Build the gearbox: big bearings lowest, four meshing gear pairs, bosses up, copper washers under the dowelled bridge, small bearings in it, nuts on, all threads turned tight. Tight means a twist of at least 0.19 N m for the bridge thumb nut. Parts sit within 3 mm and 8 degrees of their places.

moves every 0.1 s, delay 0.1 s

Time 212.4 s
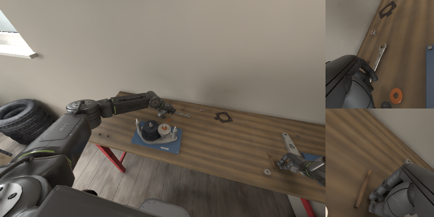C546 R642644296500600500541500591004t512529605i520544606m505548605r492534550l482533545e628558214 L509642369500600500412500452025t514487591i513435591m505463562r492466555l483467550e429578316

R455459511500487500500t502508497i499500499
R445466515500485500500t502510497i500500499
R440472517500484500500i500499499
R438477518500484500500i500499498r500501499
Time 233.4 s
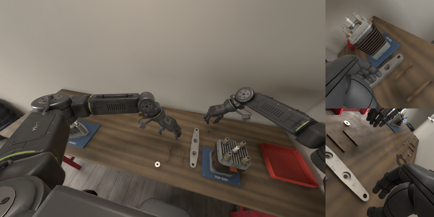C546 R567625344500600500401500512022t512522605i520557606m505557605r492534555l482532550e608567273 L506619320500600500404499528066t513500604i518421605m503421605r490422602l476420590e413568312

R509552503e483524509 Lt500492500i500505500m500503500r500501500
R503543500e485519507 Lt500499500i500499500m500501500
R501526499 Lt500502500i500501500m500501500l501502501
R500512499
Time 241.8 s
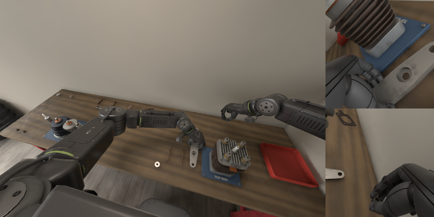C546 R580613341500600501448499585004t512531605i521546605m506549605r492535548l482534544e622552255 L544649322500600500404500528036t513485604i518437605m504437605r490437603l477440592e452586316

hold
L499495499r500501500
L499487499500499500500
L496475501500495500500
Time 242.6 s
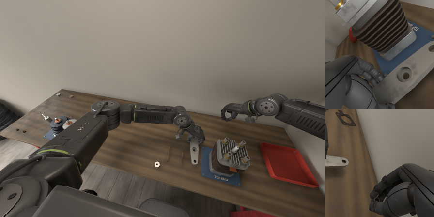C546 R580613341499600501448499585004t512531605i521546605m506549605r492535548l482534544e622552255 L540637323500600500401500514036t513485604i518437605m504437605r490437602l476441592e447581318

L466473513500476500500
L465478513500476500500
L465481513500476500500
L466483513500476500500
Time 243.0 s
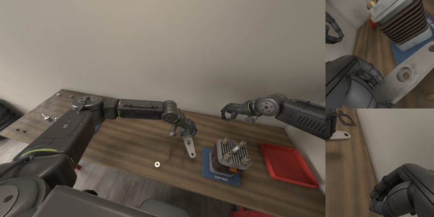C546 R580613341499600501448499585004t512531605i521546605m506549605r492535548l482534544e622552255 L529628328500600500401500486036t513485604i518437605m504437605r490437602l476441592e434575318

L466485513500476500500
R492499497 L466487513500476500500
R481499494 L466487513500476500500
R464499490 L466488513500477500500e476494491
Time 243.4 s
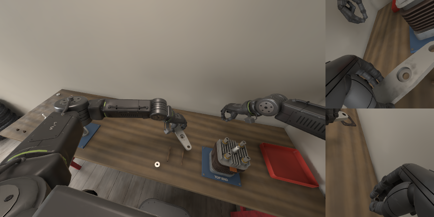C546 R579613341500600501448499585004t512531605i521546605m506549605r492535548l482534544e622552255 L518623332501600500409501459036t513485604i518437605m504437605r490437602l476441592e423573316

R448499486 L466489513500477500500e477493491
R436498483 L465490513500476500500
R431498481 L465490513500476500500
R429497481500500500500 L465490514500476501500
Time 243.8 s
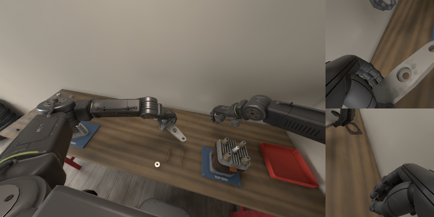C546 R562613337500600500448500585004t512531605i521546605m506549605r492535548l482534544e620551259 L507620337501600500423501436036t513485604i518437605m504437605r490437602l476441592e414572312

R429498481 L464490514500476501500
R429498481e473500537 L463491514500476500500
R430498480e468502539 L462491515500476500500
R430497480 L460491516500477500500
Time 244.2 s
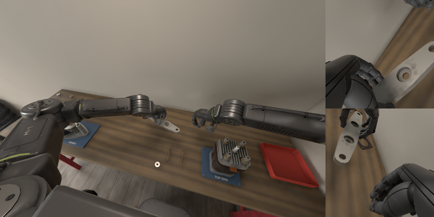C546 R538613330500600500448500585004t512531605i521546605m506549605r492535548l482534544e614552269 L494617342501600500445500417036t513485604i518437605m504437605r490437602l476441592e407570308

R430498480 L458491517500477500500
R436498482 L460491516500479501500
R446499485e463504530 L465492513500482501500t499488498r500502499
R463499489500500500500e471501521 L475494509500487501500
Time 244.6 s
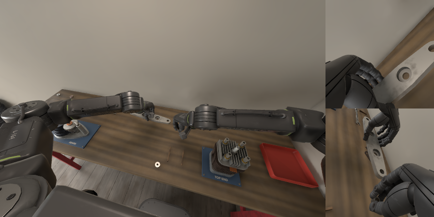C546 R516613324500600500448500585004t512531605i521546605m506549605r492535548l482534544e601554282 L481615348501600500468500405036t513485604i518437605m504437605r490437602l476441592e401568303

R480499493e482500512 L486496505
hold
hold
hold
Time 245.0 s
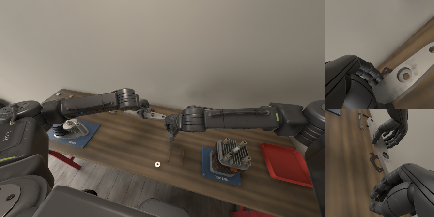C546 R509612322501600500448500585004t512531605i521546605m506549605r492535548l482534544e594553287 L476613350500600500476500403036t512485604i518437605m504437605r490437602l476441592e399567301

hold
hold
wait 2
R502499498 L502499498
hold
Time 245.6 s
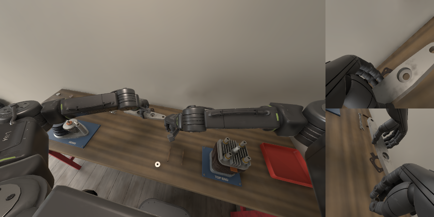C546 R508612322500600500448500585004t512531605i521546605m506549605r492535548l482534544e594553287 L476613350500600500476500403036t512485604i518437605m504437605r490437602l476441592e399567301

hold
R501500499
R501500499
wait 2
B500503500
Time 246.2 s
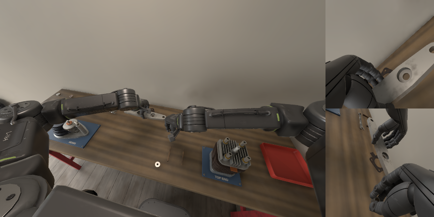C546 R509612322500600500448500585004t512531605i521546605m506549605r492535548l482534544e594553287 L476614350500600500476500403036t512485604i518437605m504437605r490437602l476441592e399567302

B499508500
B499514500
B499520500
B499526500
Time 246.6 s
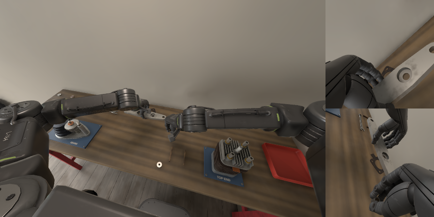C546 R509612322500600500448500585004t512531605i521546605m506549605r492535548l482534544e594553287 L476613350500600500476500403036t512485604i518437605m504437605r490437602l476441592e399567302

B498532499
B497537499
B497542500
B497547500
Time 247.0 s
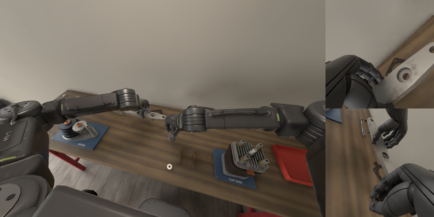C546 R509612322500600500448500585004t512531605i521546605m506549605r492535548l482534544e596553287 L476613350500600500476500403036t512485604i518437605m504437605r490437602l476441592e400567301

B497551500
B496555499
B496559499
B496562499
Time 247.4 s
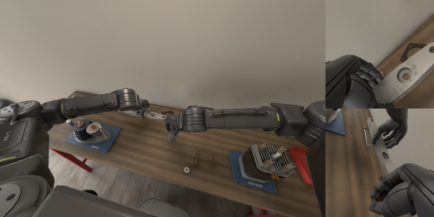C546 R509612322500600500448500585004t512531605i520546605m506549605r492535548l482534544e597553287 L476614350500600500476500403036t512485604i518437605m504437605r490437602l476441592e401567301

B496565500
B496567500
B496569499
B495571499
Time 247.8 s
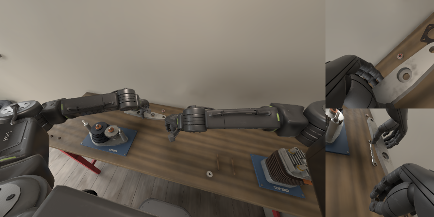C546 R509612322500600500448500585004t512531605i521546605m506549605r492535548l482534544e598553287 L476613350500600500476500403036t512485604i518437605m504437605r490437602l476441592e402567301

B495572499
B495572499
B496571499
L501498499 B496570499
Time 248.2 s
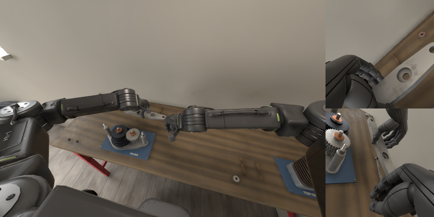C546 R509612322500600500448500585004t512531605i521546605m506549605r492535548l482534544e598553287 L476613350500600500476500403036t512485604i518437605m504437605r490437602l476441592e402567301

B496569499
B495568499
B495566500
B496563500
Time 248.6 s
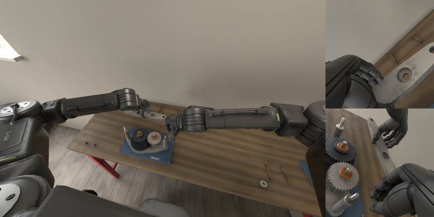C546 R509612322500600500448500585004t512531605i521546605m506549605r492535548l482534544e598553286 L476613350500600500476500403036t512485604i518437605m504437605r490437602l476441592e402567301

B496560500
B496556499
B497552499
Lt500488498i499506499m500503500r501501500 B497547499
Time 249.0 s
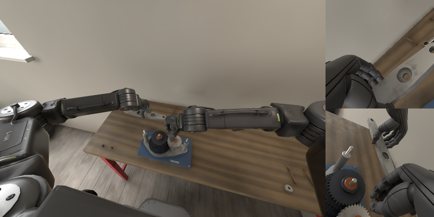C546 R509612322500600500448500585004t512531605i521546605m506549605r492535548l482534544e598553286 L476613350500600500476500403036t512485604i518437605m504437605r490437602l476441592e402567301

B497543500
B497538500
B498533500
B499527499
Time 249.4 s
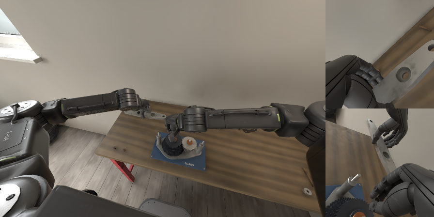C546 R509612322500600500448500585004t512531605i521546605m506549605r492535548l482534544e597553287 L476613350500600500476500403036t512485604i517437605m503437606r490437602l476441592e401567301

B499521499
B499516500
B499510500
hold
